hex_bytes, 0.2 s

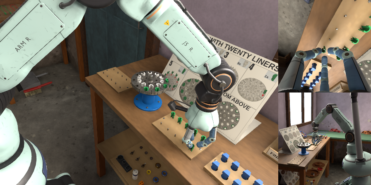R 211 516 446, 1 100 0, 79 0 62, 19, tips 0 -17 147, 15 9 147, -15 9 147. Base. Camera 568, 4 60 80, 100 -7 0

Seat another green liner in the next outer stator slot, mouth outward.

8037FC8687FF7FF7E4DE4800800800800800800800800800800800800
